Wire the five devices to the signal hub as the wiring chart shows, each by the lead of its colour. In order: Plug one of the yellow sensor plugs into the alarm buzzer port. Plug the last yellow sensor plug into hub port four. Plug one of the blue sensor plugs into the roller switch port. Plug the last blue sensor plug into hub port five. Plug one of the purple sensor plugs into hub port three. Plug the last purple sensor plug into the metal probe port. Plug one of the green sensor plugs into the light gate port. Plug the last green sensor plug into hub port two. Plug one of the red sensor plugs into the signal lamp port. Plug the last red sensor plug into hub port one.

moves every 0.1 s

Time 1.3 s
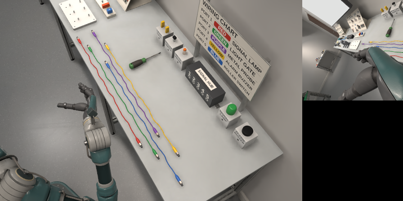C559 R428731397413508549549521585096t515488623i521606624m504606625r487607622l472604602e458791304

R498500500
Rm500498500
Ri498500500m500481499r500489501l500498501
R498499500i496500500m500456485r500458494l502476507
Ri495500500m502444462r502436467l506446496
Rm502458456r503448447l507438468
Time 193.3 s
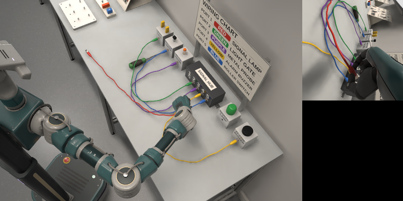C559 R544794417550581530450499587003t518535606i519559608m506545562r490543556l478542551e481749322

B503459500
B503464500
B502468500
B502473501
B501478501
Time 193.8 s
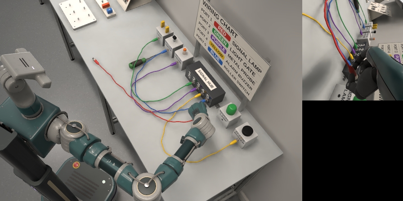C559 R560794410550581530450499586003t518535606i519559608m506545562r490543556l478542551e497749314

B501484500
B501490500
hold
hold
hold
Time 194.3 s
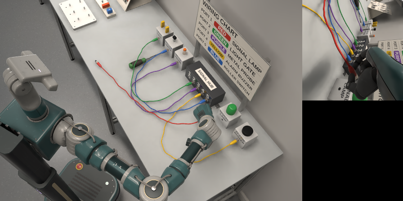C559 R565794408550581530450499586003t518535606i519559608m506545562r490543556l478542551e502749313

hold
hold
R504509500
R510520501
R516533501500499500500t499507496i501492495
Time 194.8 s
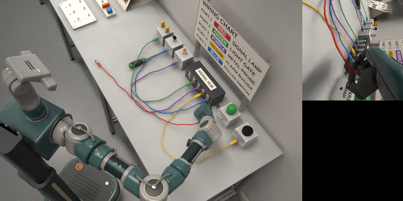C559 R566798408550581530450499586003t518535606i519559608m506545562r490543556l478542551e503749314

R521539501500499500500
R522538502
R520531504499499500500
R518517506t501509496i502490494
R515506507500500500500t501508497i502492495
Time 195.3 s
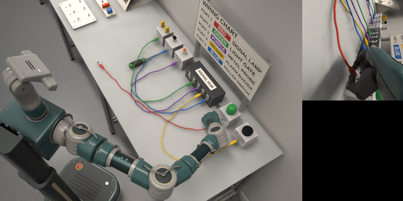C559 R578815410549582530448499586003t517534606i518559608m506545562r490543556l478542551e509754324

R509499505
hold
hold
hold
hold
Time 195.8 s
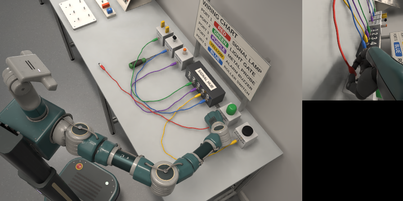C559 R580815411549582530449499586003t517534606i519559608m506545562r490543556l478542551e510755327

hold
R497498500
hold
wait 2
R501499501
R502499502499501500500
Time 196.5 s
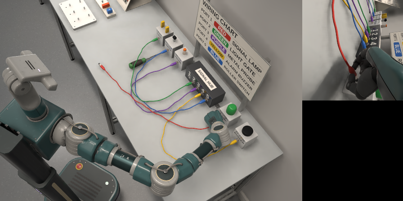C559 R580815411549582530449499586003t517534606i519559608m506545562r490543556l478542551e510755327

R503499503
R503499503
R503499503
R502499502
hold
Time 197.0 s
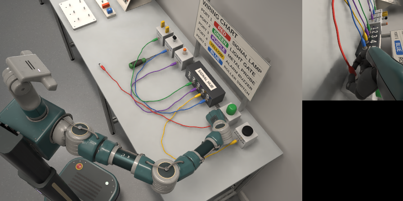C559 R582815413549582529449500586003t518534606i519559608m506545562r490543556l478542551e511756329

R501499501t500509496i501491495
Rt501511495i502489494
Rt501513494i502487493
Rt501515492i502486491
Rt501516491i501485490
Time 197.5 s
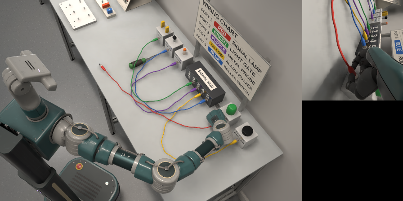C559 R583815413549582529450500586002t518535606i521559608m506545562r490543556l478542551e512756330

Rt501517491i501484490
R502499502t501518490i502483489
R507499503t502518489
R511498505
R513498506
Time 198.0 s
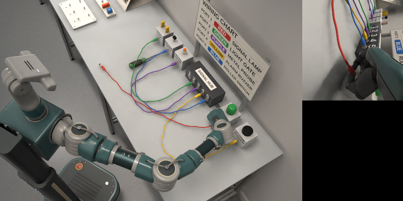C559 R584815413549582529449500586003t519535606i519559608m506545562r490543556l478542551e513757332

R512499506
hold
hold
hold
R502499500
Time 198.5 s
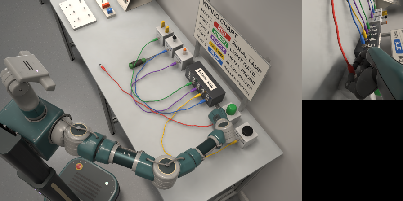C559 R585815414549582530448500586002t520535606i519559608m506545562r489543555l478542551e513757334

R497498498
R496498498
hold
Rt500515492i503486492
Rt500513493i502488493
hold
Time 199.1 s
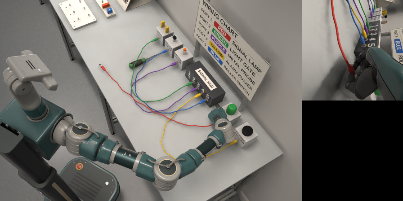C559 R585815414549582529449500586002t519535607i518559608m506545562r490543555l478542551e513757332

Rt500507496i501493496
Rt500499500i500499500
Ri500501500
Rt500498500i500502500
Rt501498501i500502500
Rt500497500i499503499
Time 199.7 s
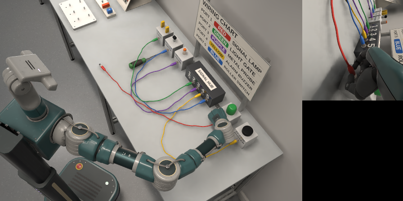C559 R584814414549582529449500586006t519532607i518561609m506545562r490543556l478542551e512757331

Rt499494501i499507499m500499504r500498503l501499503
Ri499505499m500498507r500499503
Rt499497500m500499508r500498506l501498506
Rt499499499m500499507r500499503
Rm500500505r501497504
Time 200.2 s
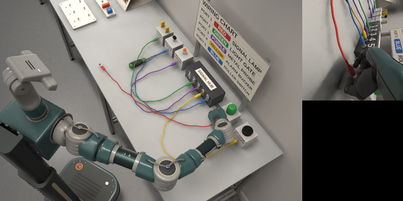C559 R584815414549582529450500586013t518527607i517567608m506543572r490541561l478539557e512757332

Rr500498503l500500502
Rm500500502r500499503l500500502
hold
Rr500501502
R497497499l501500501
R494489497
R489480496500501501500
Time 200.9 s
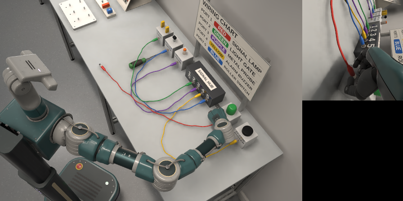C559 R584814414549582529449500586013t518527607i517567608m506543574r490540565l479539559e512756330

R479476496499503504500
R468478498499506509500
R461484502499509513500
R457492504499511516500
R456497506498512517500
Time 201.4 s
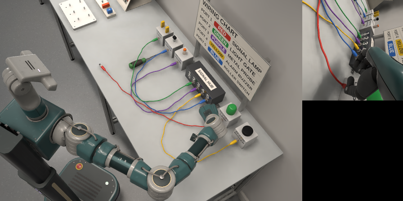C559 R568805413538590523460493592013t518527607i517567608m506543574r490540566l479539559e508752322

R457498505498512517500
R457497505499512517500
R457497504499512517500
R456498505499511517500
R457498505499511517500
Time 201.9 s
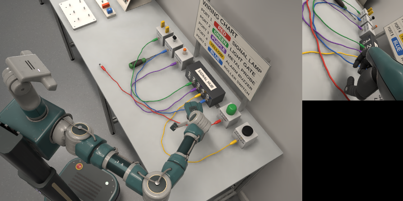C559 R548804415516597516481487597013t518527607i517567608m506543574r490540566l479539559e504750316

R457498505499512517500e495500492
R457498504498512517500
R457497505499512517500
R457498505499512517500
R457498505499512517500
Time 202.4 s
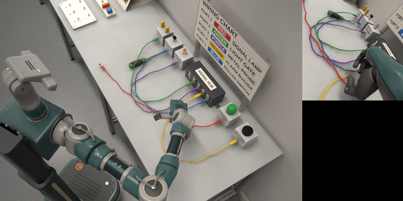C559 R524804418487598514507487599013t518527607i517567608m506543574r490540566l479539559e501748312

R456499504498511518500
R457499504499511517500
R457499504499511517500
R460498504499511516500
R464499504499510514500
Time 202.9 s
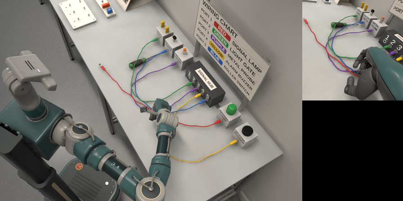C559 R502803421462591517529494596013t518527607i517567608m506543574r490540566l479539559e499746310

R471499503499508511500
R479500502499505508500
R489499501500503504500
hold
hold
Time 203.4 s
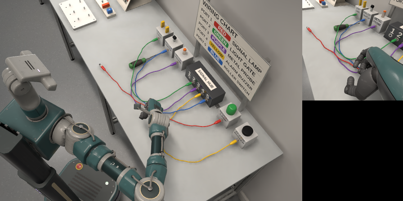C559 R493803422453586520537499593013t518527607i517567608m506543574r490540566l479539559e499745309

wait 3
R499500501
hold
hold
R498500500
hold
hold
B501502499
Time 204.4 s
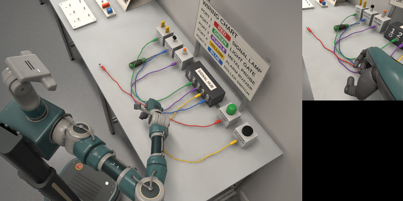C559 R493803422453586520537499593013t518527607i517567608m506543574r490540566l479539559e499745309

B502507496
B505515492
B508523487
B511531482
R498500502 B513538477
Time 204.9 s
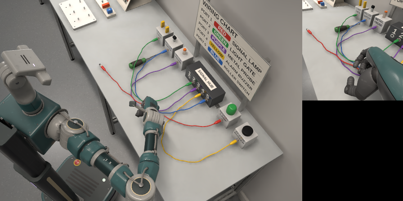C559 R488803426454586522541499591013t518527607i517567608m506543574r490540566l479539559e491745313

B516545473
B519550470
B521556467
B522560464
B524565462
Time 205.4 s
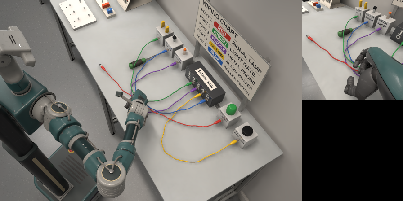C559 R475803437457586527551499586013t518527607i517567608m506543574r490540566l479539559e467745324

B526568460
B527570458
B527571457
B527571457
B527571458
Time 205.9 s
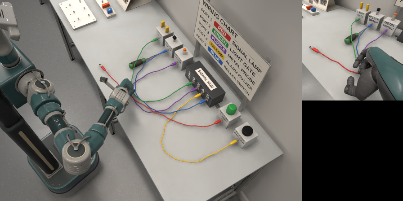C559 R461803454461586534563498577013t518527607i517567608m506543574r490540566l479539559e436745343

B527570458
B526568459
B524565461
B522561464
B521557467
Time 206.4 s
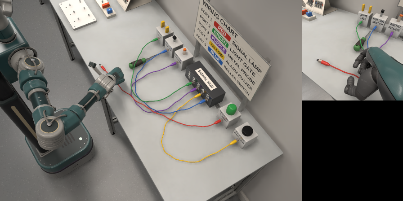C559 R450803472466586539573499568013t518527607i517567608m506543574r490540566l479539559e410745366

B519551470
B516545473
B514538477
B511531481
B508524486
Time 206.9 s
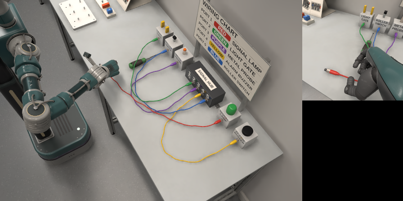C559 R445803483469586541579499561013t518527607i517567608m506543574r490540566l479539559e394745382

B505516491
B503508495
hold
hold
hold
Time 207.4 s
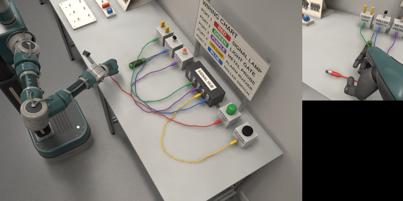C559 R445803484470586542580499560013t518527607i517567608m506543574r490540566l479539559e392745385

hold
hold
hold
hold
R496506507
R493514513
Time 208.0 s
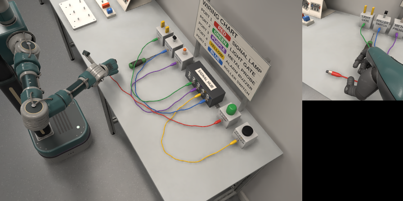C559 R444804485470586542580498560013t518527607i517567608m506543574r490540566l479539559e392745386

R489523521500499500500
R487527525
R486530526500499500500
R487529522500499499500
R492525514
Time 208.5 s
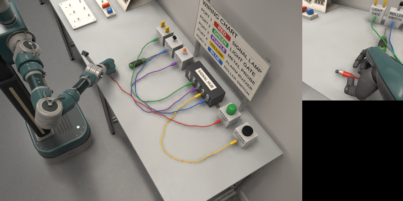C559 R438817497469586541579499562013t518527607i517567608m506543574r490540566l479539559e403751390

R496520506
R499515501
R498512500
R498507501
hold
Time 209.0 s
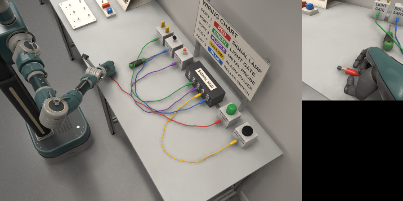C559 R438824498470586542578497562013t518527606i517567607m506543574r490540566l479539559e406753391

Rt499499501i500500501r500500501
R498505500499500501500t498499501
hold
hold
hold
Rt499504501i500496501
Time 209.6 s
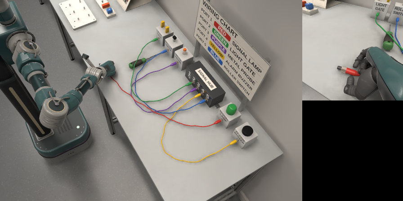C559 R438824498470586542578498562013t518527606i518567607m506543574r490540566l479539560e406753391

hold
hold
Ri500496501
Rt498502501i500496501
Rt498502500
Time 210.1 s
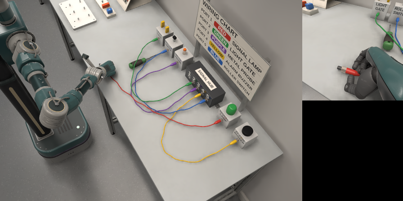C559 R438824498470586542578498562006t519531606i518562607m506543574r490540566l479539560e406753391

R498504500t498503500i500496500
Rt499503500i501496500
R499503500t499503501i501496501
R499502500t499502499i500498499r500500499
R498502501497500499500t499510496i501491496m500500497r500500497l500500498
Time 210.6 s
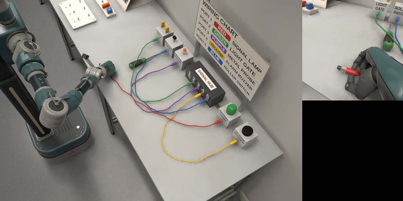C559 R438824498469586541578498562003t519533607i519558608m506543574r490540566l479539560e406753391

R498502501494500496500t501516491i503486491
R498501501492500494500t501517491i503485491m500500497r500500497l501500497
R499501500492500494500m500500497r500500497
R499501500494500495500m500500497r500500497l501500498
Rm500500497r500500497l500500498
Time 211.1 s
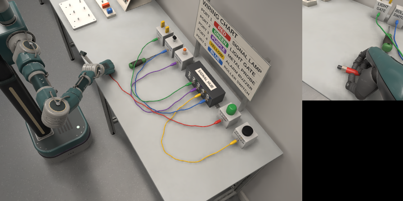C559 R438824498476592532578499562001t519535605i519557607m507543569r490540562l479539556e407754392

Rm500500497r500500497l500500498
hold
Rm500500497r500501497l500501498
R499499500
R499490500
R500479500m500501498r499501499l500501498
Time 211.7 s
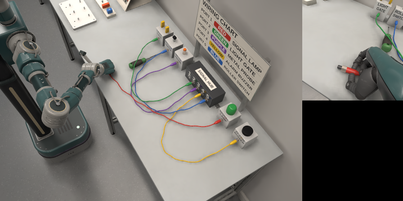C559 R438823498477592531578499562001t518535606i519558607m507543565r490541557l479540553e407754392

R502466499500502500500t501512494i502489494
R506461496500504500500t500507497i501493497m500501498r500501499
R515469492500510500500m500501499r500501499l500501499
R525482488500516500500
R531492487500519500500r500502499
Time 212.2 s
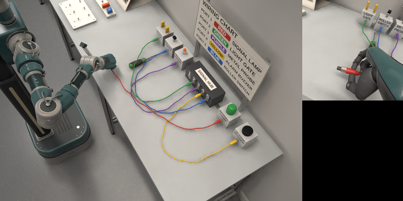C559 R443809495480592533584499554002t518534606i520558607m507545563r490542556l478542551e402750390

R532496487500520500500
R532498487500520500500
R532497486500520500500
R532497486500520499500
R532496487500520499500
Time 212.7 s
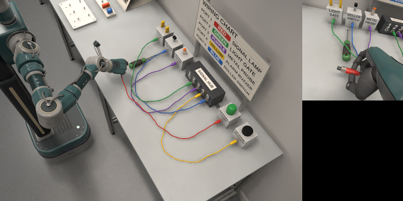C559 R462807487493592539598499519002t518534606i519558608m507545563r490543556l478542551e403750390

R532497487500520499500
R532497487500520500500
R531497487500519500500
R531496487499520500500t501507496
R531496487499520500500
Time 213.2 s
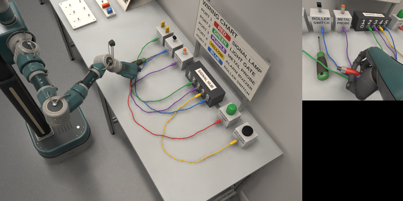C559 R479805480506591540599500485002t518534606i519558608m507545563r490543556l478542551e409754393

R532497487499520499500t502508496i501492496
R532497487500520499500t501507497i500493497
R532496487500520499500t501508496i500492496
R531496487500520500500t501507497i501493497e518506514
R531496488499519500500i501493496
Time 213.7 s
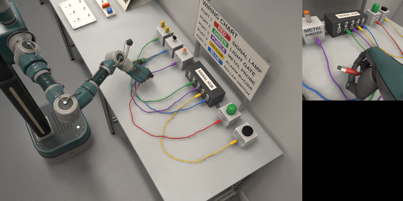C559 R495804474519591536589500455002t518534606i518558608m507545563r490543556l478542551e417758399

R532496488499519500500
R532497488499520500500
R532497487500520499500
R531496488500520499500t501509496i502491495
R529496488500518499500t501508497i502492496
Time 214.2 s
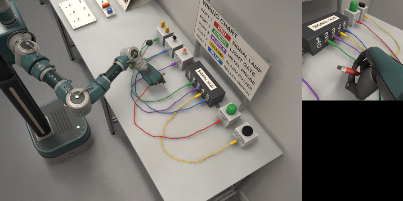C559 R514803466530592527566501425002t518534606i518558607m507545563r490543556l478542551e427762409

R526496491500516500500t501509496i502491495
R520497492499513500500t501511495i502490494
R513497495499509500500t501509496i501491495
R505498498500505499500t500507497i500493496
Ri500493496
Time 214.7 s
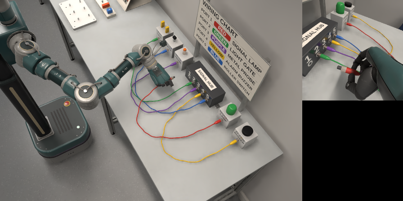C559 R523802462534592521550501413002t518534606i519558607m507545563r490543556l478542551e433764417

R498499500
Rt501507497
hold
hold
hold
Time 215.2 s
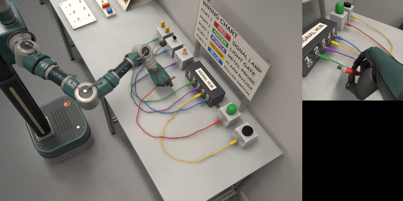C559 R523802462535591521549501413002t518534606i518558607m507545563r490543556l478542551e433764417

R499499499
hold
hold
hold
R503503504497500498500
R508508507493501496500
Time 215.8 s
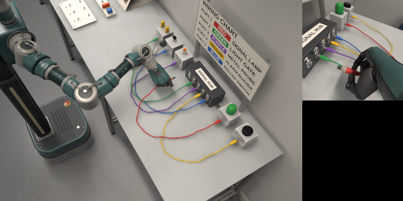C559 R524802462535591521549501413002t518534606i518558607m507545563r490543556l478542551e433764418

R514515511489501493500
R517519513487502491500e513508525
R519522515486502490500t501508496i502492496e514510530
R521521515485502489500t500507496i501493496e513514534
R520519514487501490500t501509496i502491495
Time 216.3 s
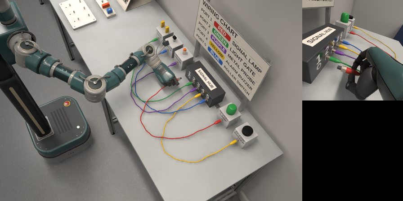C559 R534812468548587499545474415002t518534606i519558607m507545563r490543556l478542551e440769431

R518514513490501492500t501511495i502490494
R516507511t501512494i502488493
R513502509498500498500t501514493i502487492
R508498505499500499500t501510496i501490495
Rt501507497i502493497
